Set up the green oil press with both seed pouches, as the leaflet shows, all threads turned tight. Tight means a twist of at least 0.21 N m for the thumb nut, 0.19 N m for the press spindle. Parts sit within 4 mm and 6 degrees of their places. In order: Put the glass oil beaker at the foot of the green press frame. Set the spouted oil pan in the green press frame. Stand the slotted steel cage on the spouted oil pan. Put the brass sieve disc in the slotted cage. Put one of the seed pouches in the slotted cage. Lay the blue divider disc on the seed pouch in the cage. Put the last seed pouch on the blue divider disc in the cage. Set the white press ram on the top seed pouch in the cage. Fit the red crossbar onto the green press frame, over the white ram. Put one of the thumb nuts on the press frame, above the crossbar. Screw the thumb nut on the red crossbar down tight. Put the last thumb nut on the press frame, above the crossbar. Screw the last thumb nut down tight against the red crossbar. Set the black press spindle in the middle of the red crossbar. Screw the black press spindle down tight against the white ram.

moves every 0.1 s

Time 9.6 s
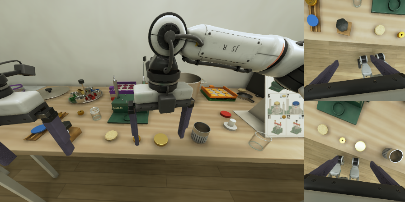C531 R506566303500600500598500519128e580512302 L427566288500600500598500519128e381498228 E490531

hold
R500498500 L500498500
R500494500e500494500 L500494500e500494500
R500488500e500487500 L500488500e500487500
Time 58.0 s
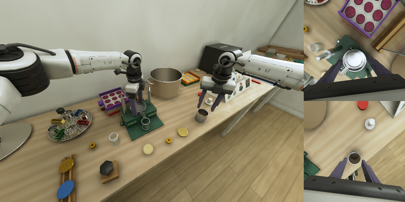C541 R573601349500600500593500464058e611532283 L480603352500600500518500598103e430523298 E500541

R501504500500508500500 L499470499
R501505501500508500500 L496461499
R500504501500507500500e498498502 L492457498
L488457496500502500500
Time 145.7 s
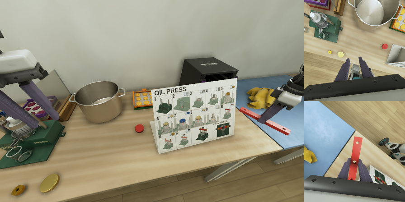C541 R636601330500600500423500437030e632532255 L425559293500600500581500558036e370519249 E500541

L500500501 B500500460
B500500453
R500499499 L501500500 B500500447
B500500442
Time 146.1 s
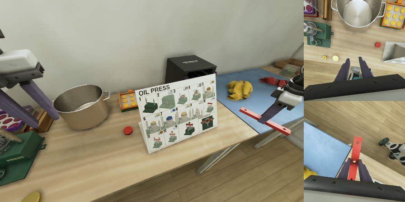C541 R637601329500600500423500437030e632532254 L425559293500600500581500558036e370519250 E500541

R501498499500501500500 B500500437
B500500432
B500500428
L500500500 B500500425
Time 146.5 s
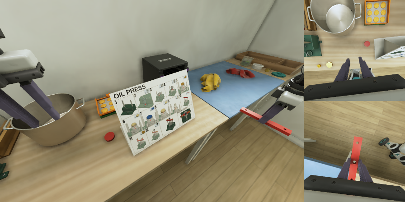C541 R637601329500600500422500437030e632532254 L425559293500600500582500558036e370519250 E500541

B500500422
B500500420
B500500419
B500500418
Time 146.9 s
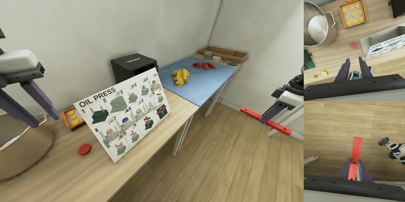C541 R637601329500600500422500437030e632532254 L425559294500600500581500558036e370519250 E500541

B500500418
B500500420
B500500422
B500500424
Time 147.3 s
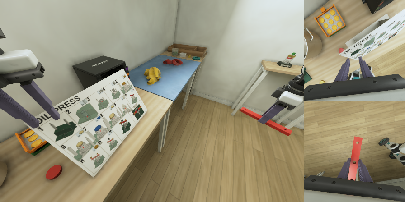C541 R637601329500600500422500437030e632532254 L425559293500600500581500558036e370519250 E500541

B500500426
B500500430
B500500434
R499499500 B500500439
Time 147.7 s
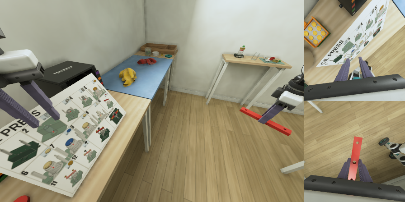C541 R637601329500600500422500437030e632532254 L425559293500600500581500558036e370519250 E500541

B500500445
B500500451
B500500457
B500500464
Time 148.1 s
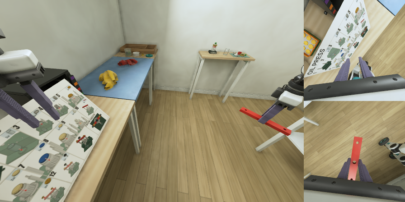C541 R637601329500600500422500437030e632532254 L425559293500600500581500558036e370519250 E500541

R499499501 L499500499 B500500471
B500500478
B500500486
R499499501 L499500500 B500500493
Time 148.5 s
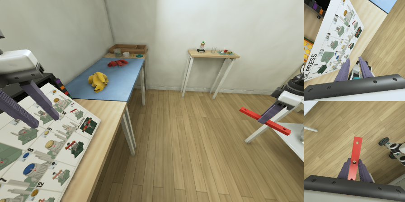C541 R637601329500600500422500437030e632532254 L425559293500600500581500558036e370519250 E500541

B498500498
R499498500500499500500 B493500500
B487500501
B480500500
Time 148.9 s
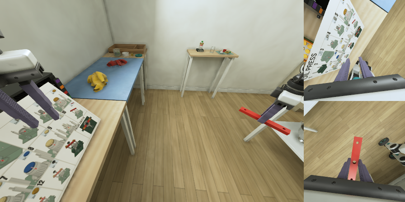C542 R636601329500600500423500437030e632532253 L425559293500600500581500558036e370519248 E500541

B474500500
B469500500
B463500500
B458500500
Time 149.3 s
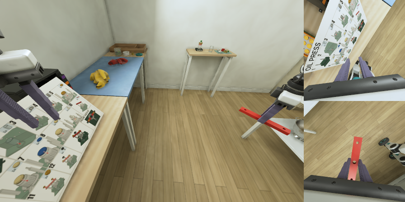C542 R636601329500600500423500437030e632532254 L425559293500600500581500558036e370519249 E500541

B453500500
B448500500
B444500500
B441500500
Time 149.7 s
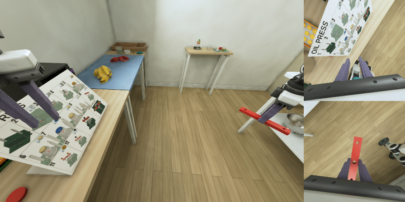C541 R636601330500600500423500437030e632532254 L425559293500600500581500558036e370519249 E500541

B438500499
R500499500 B434500499
B432500500
B430500500
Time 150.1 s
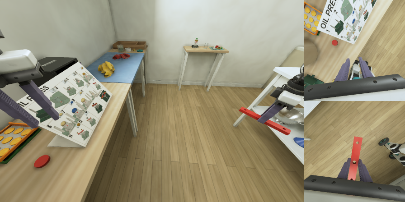C541 R636601330500600500423500437030e632532255 L425559293500600500581500558036e370519249 E500541

B429500500
B429500500
B429500500
B429500500
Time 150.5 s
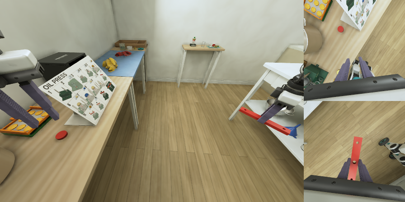C541 R636601330500600500423500437030e632532255 L425559293500600500581500558036e370519249 E500541

B430500500
B431500500
B433500500
B436500500
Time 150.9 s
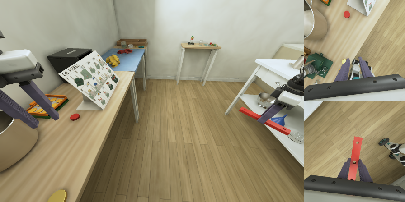C541 R636601330500600500423500437030e632532255 L425559293500600500581500558036e370519250 E500541

B439500499
B442500499
B446500500
B451500500
